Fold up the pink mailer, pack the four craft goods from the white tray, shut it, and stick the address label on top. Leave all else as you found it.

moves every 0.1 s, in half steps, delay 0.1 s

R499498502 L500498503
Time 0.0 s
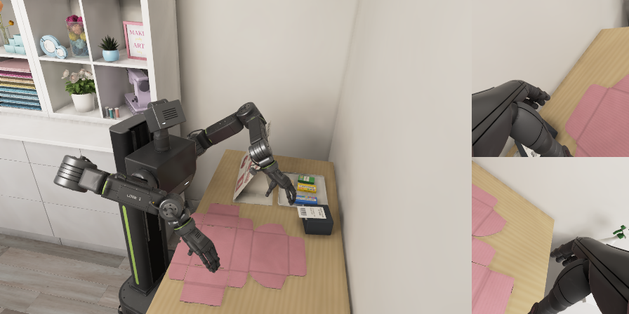C530 R480697427500600500589500454081t513490603i518589604m503590605r489590602l476588586e387633447 L547690497500600500411500546081t513510603i518411604m503410605r489410602l476412586e519642584

R499496502 L499496502
R500488503e503488500 L497488503e501490498
R499474504e503476500 L497476503e501478498
R499460504e503460500 L499462504e501462498
R497448503e503450500 L499448504e501452498
R497436503e501444498 L500436503e498444499
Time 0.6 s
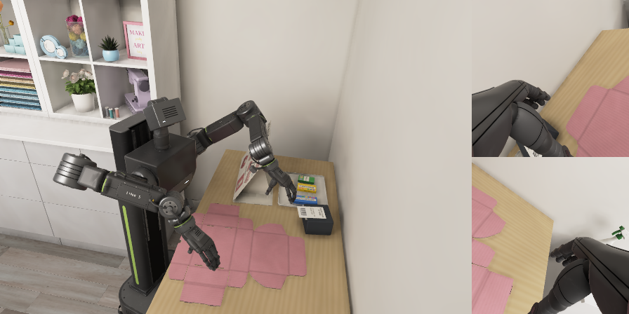C530 R480694427500600500589500454081t513490603i518589604m503590605r489590602l476588586e387631447 L547687497500600500411500546081t513510603i518411604m503410605r489410602l476412586e519639584

R499428502e500442500 L499428502e498440499
R500430503e501442498 L499430502e498440499
R500436503e503442500 L499436502e500442500
R500442503e504442498 L500442503e501444498
R499442502e504442498 L500444503e501444498
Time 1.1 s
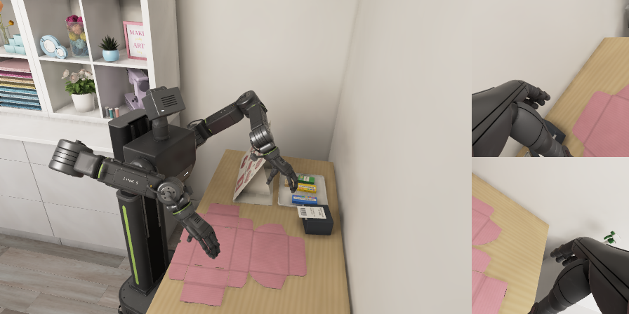C530 R480681427500600500589500454081t513490603i518589604m503590605r489590602l476588586e387620447 L547675497500600500411500546081t513510603i518411604m503410605r489410602l476412586e519627584

R497440503e503442500 L499442504e501444498
R497440503e501442498 L499440504e500444500
R499442504e503442500 L499442504e501444498
R499442504e504442498 L499442504e501444498
R500440503e504442498 L500442503e501444498
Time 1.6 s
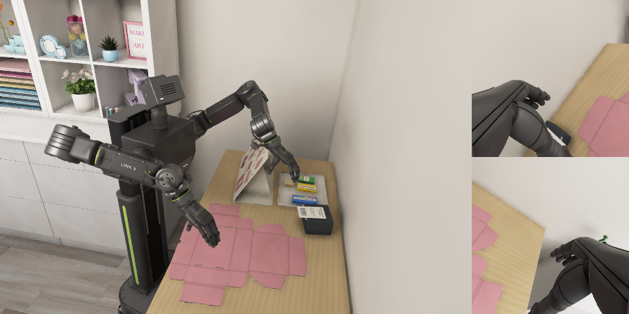C530 R480670427500600500589500454081t513490603i518589604m503590605r489590602l476588586e387608447 L547663497500600500411500546081t513510603i518411604m503410605r489410602l476412586e519616584

R500440503e504442498 L499440502e501444498
R499442502e504442498 L499442502e501444498
R497442503e503442500 L497442503e501444498
R497442503e503442500 L499442504e501444498
R499440504e503442500 L499442504e501444498
